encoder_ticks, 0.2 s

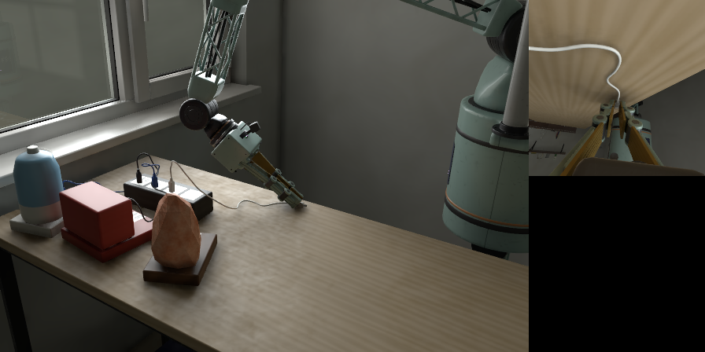R joints -30 66 96 10 67 4, 469 320 27, -73 -25 -64, 32 -95 0, 12. Torso joints 212. Base. Camera -178 1412 643, 51 -76 -40, -83 -56 1
1701,2804,3144,2160,2812,2090,12,212,0,0,2048

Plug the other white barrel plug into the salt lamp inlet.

1698,2792,3154,2156,2803,2091,6,212,0,0,2048
